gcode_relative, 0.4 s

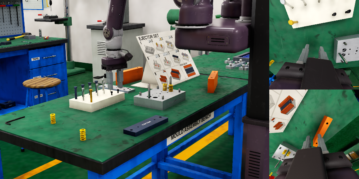R 330 -453 179, 1 0 -100, -63 -78 -1, 26. L 448 122 109, 0 -1 -100, -35 -93 1, 36. Base. Camera -541 1332 487, 57 -78 -25, -81 -59 -2

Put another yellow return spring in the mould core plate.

T1 G91 G1 X0.1 Y0.3 Z0.1
T2 G91 G1 X35.7 Y87.4 Z-8.9
